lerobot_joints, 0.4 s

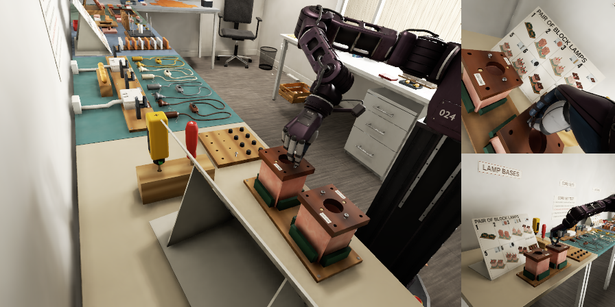R joints 105 59 -115 122 55 -57 67, 489 -177 152, 0 0 -100, 99 16 0, 1, tips 12 32 105, 20 47 106, 6 44 106, -8 34 52, -17 34 47. Torso joints 630. Base. Camera 957 131 519, -53 -63 -57, -80 59 10
{"j1.pos": 104.5, "j2.pos": 58.7, "j3.pos": -114.8, "j4.pos": 122.1, "j5.pos": 54.9, "j6.pos": -56.6, "j7.pos": 67.1, "grip.pos": 1, "thumb_x.pos": 12.4, "thumb_y.pos": 32.1, "thumb_z.pos": 104.7, "index_x.pos": 20.3, "index_y.pos": 47.4, "index_z.pos": 106.0, "middle_x.pos": 5.5, "middle_y.pos": 44.2, "middle_z.pos": 105.5, "ring_x.pos": -8.0, "ring_y.pos": 34.0, "ring_z.pos": 51.9, "little_x.pos": -17.5, "little_y.pos": 33.6, "little_z.pos": 46.9, "t1.pos": 630.2, "forward.pos": 0.0, "left.pos": 0.0, "turn_left.pos": 0.0}

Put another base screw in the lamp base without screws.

{"j1.pos": 104.3, "j2.pos": 58.6, "j3.pos": -114.8, "j4.pos": 121.9, "j5.pos": 54.7, "j6.pos": -56.4, "j7.pos": 67.0, "grip.pos": 0, "thumb_x.pos": 13.0, "thumb_y.pos": 36.3, "thumb_z.pos": 103.3, "index_x.pos": 19.5, "index_y.pos": 44.3, "index_z.pos": 105.0, "middle_x.pos": 5.5, "middle_y.pos": 43.3, "middle_z.pos": 105.1, "ring_x.pos": -8.0, "ring_y.pos": 34.0, "ring_z.pos": 52.3, "little_x.pos": -17.6, "little_y.pos": 33.2, "little_z.pos": 47.4, "t1.pos": 630.2, "forward.pos": 0.1, "left.pos": -0.1, "turn_left.pos": 0.0}
